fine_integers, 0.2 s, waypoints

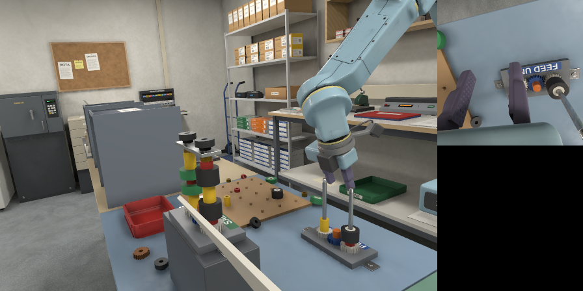R 491 -83 111, -36 0 -93, 0 100 0, 42. Camera 981 325 344, -42 -88 -22, -89 45 -8
49065,-8306,11122,-17,-27716,7,4153

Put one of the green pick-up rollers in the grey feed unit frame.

47100,-13185,9240,-28,-28150,68,4152
